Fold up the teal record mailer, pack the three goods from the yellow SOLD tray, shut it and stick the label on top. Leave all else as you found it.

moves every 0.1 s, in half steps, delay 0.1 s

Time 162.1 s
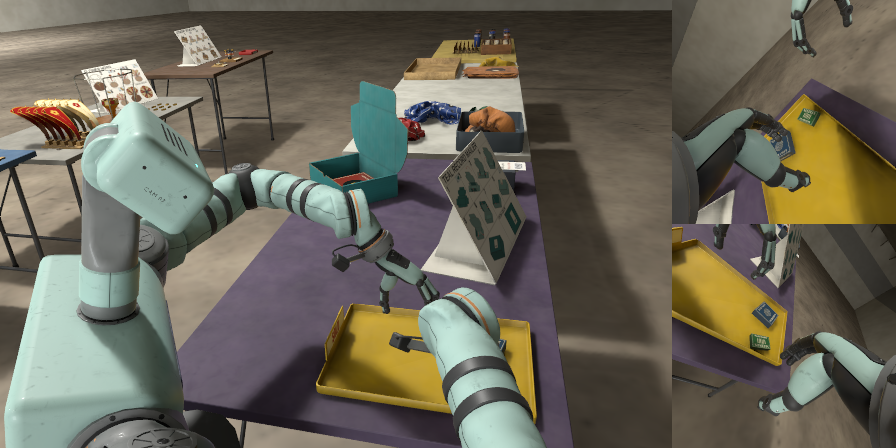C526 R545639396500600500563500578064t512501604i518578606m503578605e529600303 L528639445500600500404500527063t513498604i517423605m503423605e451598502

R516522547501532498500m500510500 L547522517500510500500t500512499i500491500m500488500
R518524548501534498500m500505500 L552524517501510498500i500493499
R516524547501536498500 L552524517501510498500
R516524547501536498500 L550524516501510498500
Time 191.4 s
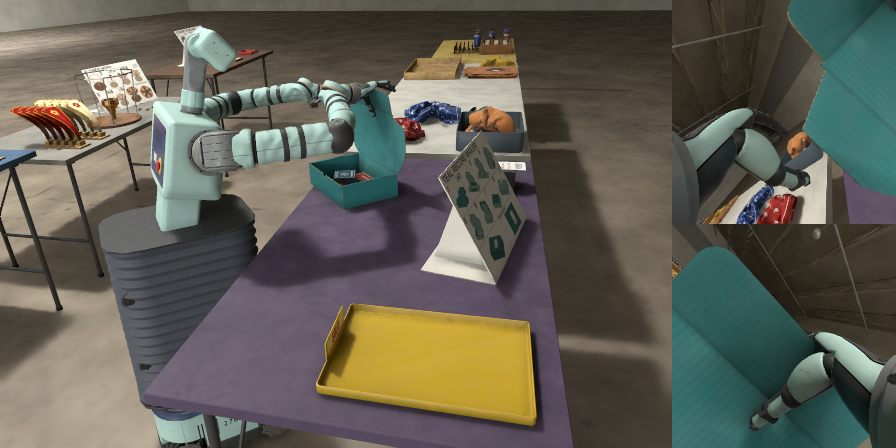C526 R534601693566566536558425532081t512487602i518589604m503589605e497602595 L513617748564576504424565496057t513495604i518426605m504426605e395608758

R482512492518500464500
R485522493519500467500t502505502
R492530494518500469500
R495536496516500470500t500501500
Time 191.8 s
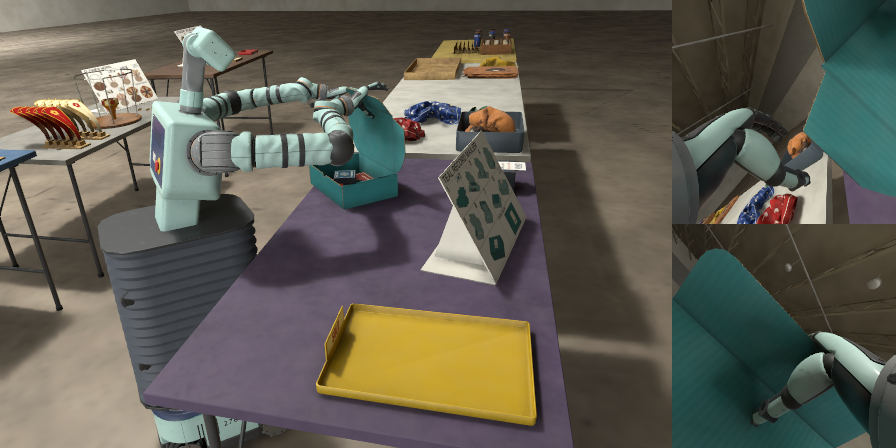C526 R530603691579544543539410521081t514491604i518589604m503589605e497610593 L513617748564576504424565496057t513495604i518426605m504426605e395608758

R495536496514500473500t499498499
R497540497510500483500e495532502
R501544498507500490500e494524504
R506544501t500499500
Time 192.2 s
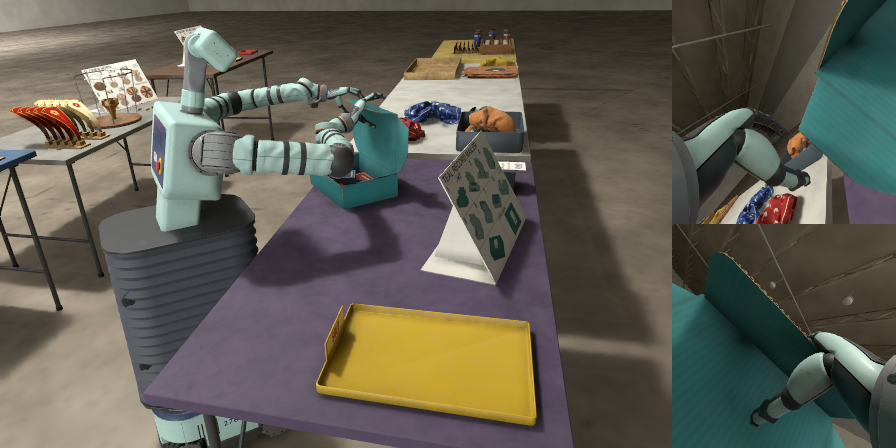C526 R530610691583532546527405516081t513490603i518589604m503589605e496616593 L513617748564576504424565496057t513495604i518426605m504426605e395608758

R508536501500500500500
R504512500498500504500
R495482496498500504500
R492464494498500504500
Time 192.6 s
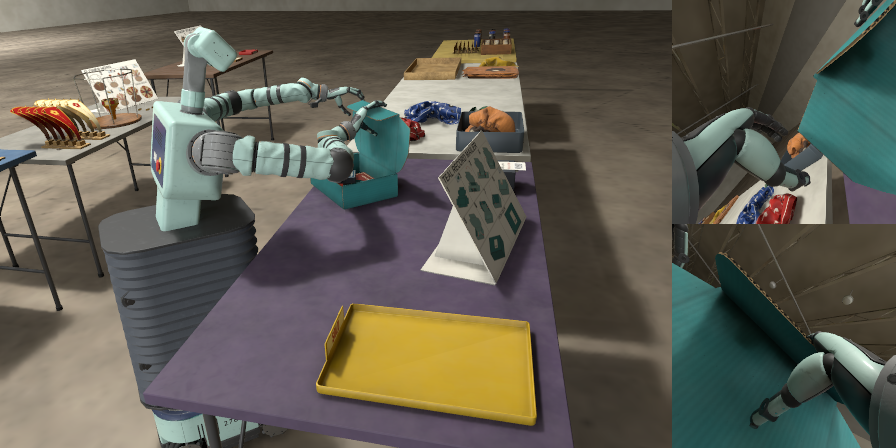C526 R531615692583532546528405516081t513489603i518589604m503589605e495619593 L513617748564576504424565496057t513495604i518426605m504426605e395608758

R493456492498500505500e505472498
R496452489493500510500
R499452488492500514500
R499456487493500515500
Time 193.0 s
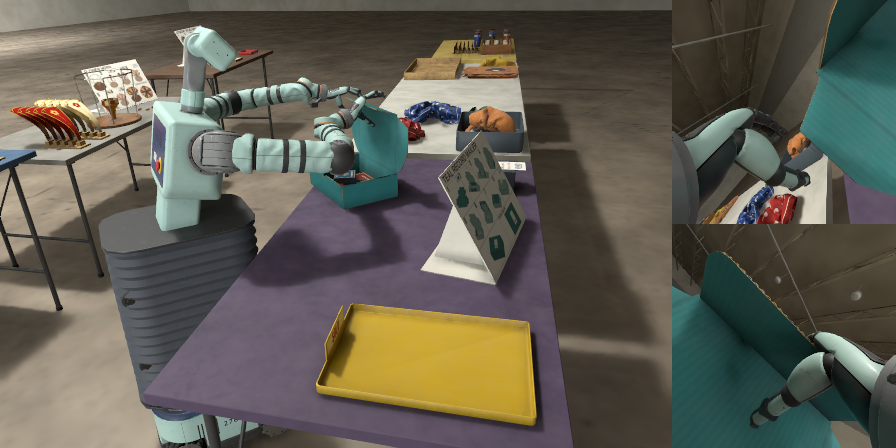C526 R530606690580540544534408520081t513489603i518589604m503589605e497614592 L513617748564576504424565496057t513495604i518426605m504426605e395608758

R499462487494500513500
R500476489
R498490495499500502500
hold
